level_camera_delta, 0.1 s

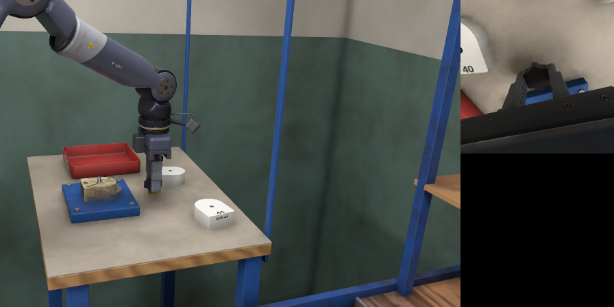R -142 456 1087, 0 100 -1, 38 -1 -93, 34. Camera 1296, 2 33 94, 100 -7 0

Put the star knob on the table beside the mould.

R501516500500500500466
